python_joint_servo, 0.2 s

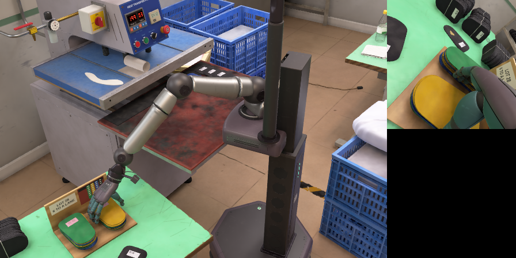R joints -51 71 5 59 35 15 -53, 433 604 56, 1 3 -100, 29 96 3, 96, tips 15 -18 120, 21 111 121, 4 112 122, -13 113 119, -28 110 98. Torso joints 722. Base. Camera -477 1481 1296, 41 -71 -58, -88 -47 -5
arm.servo_j([-0.895, 1.247, 0.091, 1.037, 0.615, 0.265, -0.932])
arm.gripper.move(0.096)
arm.move_thumb(0.015, -0.018, 0.120)
arm.move_index(0.021, 0.111, 0.121)
arm.move_middle(0.004, 0.112, 0.122)
arm.move_ring(-0.013, 0.113, 0.119)
arm.move_little(-0.028, 0.110, 0.098)
torso.move(0.722)
base.move(0.000, 0.000, 0.000)

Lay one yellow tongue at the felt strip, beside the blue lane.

arm.servo_j([-0.887, 1.249, 0.105, 1.041, 0.614, 0.254, -0.946])
arm.move_index(0.021, 0.111, 0.122)
arm.move_little(-0.028, 0.110, 0.099)
